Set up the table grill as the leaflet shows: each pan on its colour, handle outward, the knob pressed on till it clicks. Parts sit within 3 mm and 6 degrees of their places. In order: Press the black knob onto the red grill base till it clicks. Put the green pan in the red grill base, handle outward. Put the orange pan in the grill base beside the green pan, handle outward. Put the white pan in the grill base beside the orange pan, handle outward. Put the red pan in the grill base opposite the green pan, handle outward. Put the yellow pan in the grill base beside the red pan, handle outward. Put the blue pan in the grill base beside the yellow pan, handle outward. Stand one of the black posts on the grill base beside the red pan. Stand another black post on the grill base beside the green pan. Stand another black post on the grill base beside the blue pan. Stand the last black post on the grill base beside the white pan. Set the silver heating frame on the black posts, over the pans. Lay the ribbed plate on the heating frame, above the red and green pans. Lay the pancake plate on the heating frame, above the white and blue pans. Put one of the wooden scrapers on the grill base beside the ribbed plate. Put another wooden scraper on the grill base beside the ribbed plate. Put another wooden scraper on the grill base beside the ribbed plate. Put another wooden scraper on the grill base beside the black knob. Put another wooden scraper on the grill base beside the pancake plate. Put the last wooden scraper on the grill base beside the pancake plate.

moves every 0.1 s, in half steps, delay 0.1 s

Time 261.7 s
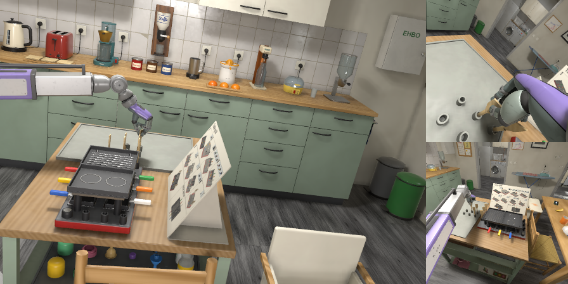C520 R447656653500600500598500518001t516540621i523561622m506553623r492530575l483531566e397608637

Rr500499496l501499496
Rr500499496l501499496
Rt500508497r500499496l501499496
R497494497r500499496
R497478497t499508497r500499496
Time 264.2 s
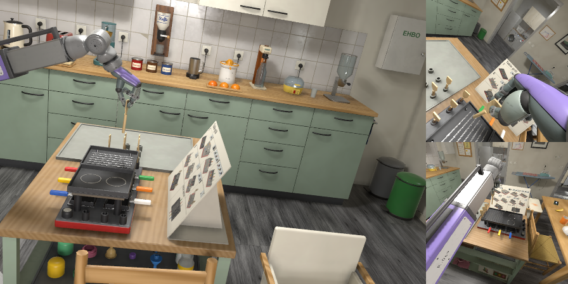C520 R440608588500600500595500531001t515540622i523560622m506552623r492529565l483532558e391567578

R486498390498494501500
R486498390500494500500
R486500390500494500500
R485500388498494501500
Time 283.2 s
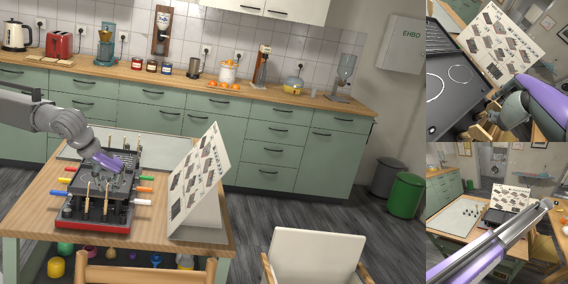C520 R446650513500600502594499535020t515530622i524566623m506565623r492530572l482531566e399603511

Rr499501503l500501502
R498494501r500501503l500501502
R498478501r500501503l500501502
R497462500m500501500l500501502
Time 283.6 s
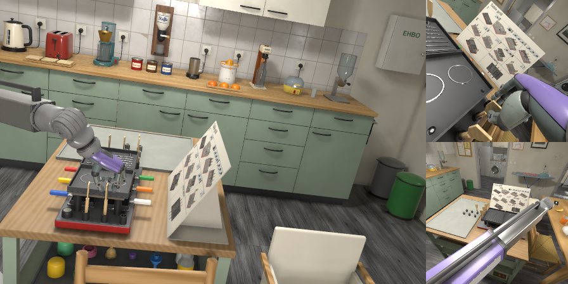C520 R446649513500600502594499535020t515530622i524565623m506565623r491531576l482532568e399603511

R487452498500502500500t500499500i500501500m500502500l500501503
R473450497501508502500
R448460492503516503500
R430478490504520505500
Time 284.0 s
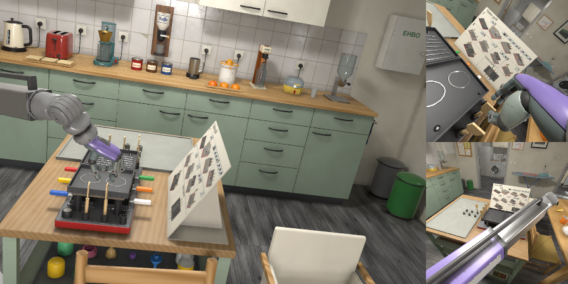C520 R442639512500600503595499531022t515529622i524566623m506566623r491532578l482533570e397595511

R444502493504516505500
R472522498
R492520499
hold
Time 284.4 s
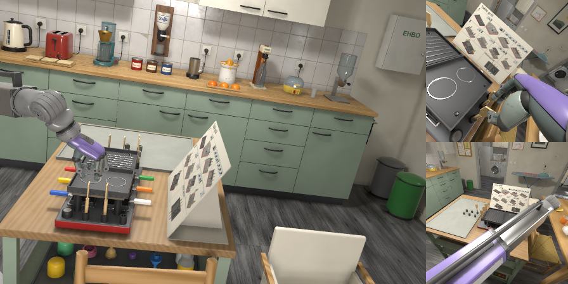C520 R432641511498600505597501523023t515529623i524566623m506567623r491532578l481533570e387595512

hold
hold
R498508501499494498500
R497520500497488497500
R497524500
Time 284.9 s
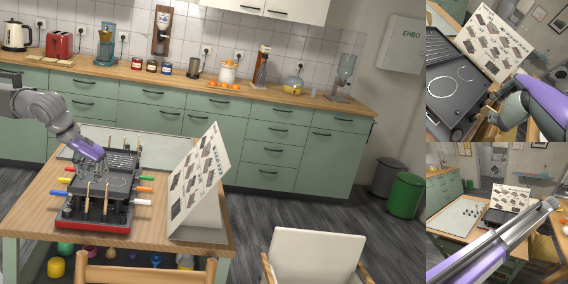C520 R432642511498600505597501524023t515529623i524566623m506567623r491532578l481533570e387596512

R498522501500496500500t500502500i500498500m500498500
R498522501
R498520501i500498500m500498500
R498514501
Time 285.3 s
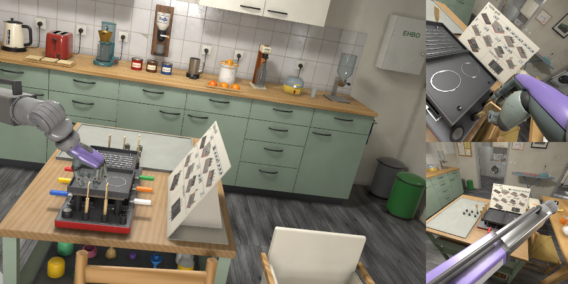C520 R432647511498600504596500529020t515530623i524565623m506565623r491532578l481533570e387601511

R498508501
hold
hold
Rt500503500i500497500m500498500
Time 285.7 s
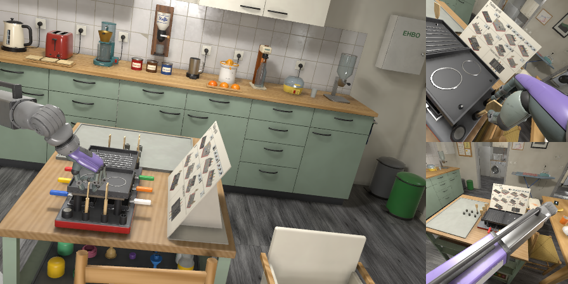C520 R432650511499600504596500529019t515531622i524564623m506564623r491532578l481533570e387603511

Rt500506500i500494499m500494500
Ri500494499
Rt500505500i500495499m500494500
Rt500505500i500496499m500494500
Rt500505500i500496499m500494500
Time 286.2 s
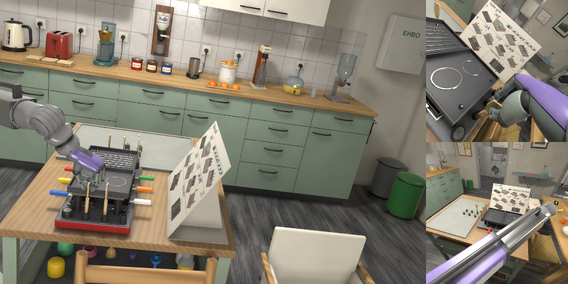C520 R432650511498600504596500529007t515536623i524558622m506558623r491532578l481533570e387603511

Rt500506500i500496499m500494500
Rt500503498i500501500m500499499
Rt500507497i499499500m500497498r500499498l501499499
Rt501510495i499497499m499496497r500499496l501499496
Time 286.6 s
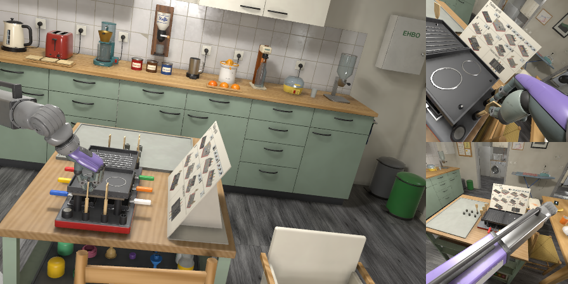C520 R432649511499600504596500529001t516539623i524556621m506554624r491532578l481533570e387603511

Rl502499496
Rt500508497i499495499r500499496l502499496
Rr500499496l502500496
Rr500499496l501499496
